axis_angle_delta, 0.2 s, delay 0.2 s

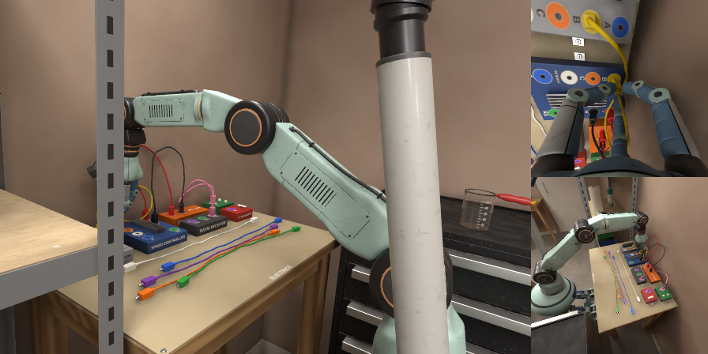R 667 57 76, 18 2 -98, 91 -37 16, 12, tips 0 -14 146, 12 7 147, -13 7 147. Base. Camera -112 595 356, 53 -83 -19, -83 -55 8

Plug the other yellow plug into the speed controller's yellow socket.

position: -0.1 0.0 0.0; rotation: 0.48 0.59 -0.65 0.2; gripper: 0.0; thumb: 0.0 1.7 -0.8; index: -2.1 -1.2 -1.3; middle: 2.1 -1.2 -1.3
base: 0.0 0.0 0.0
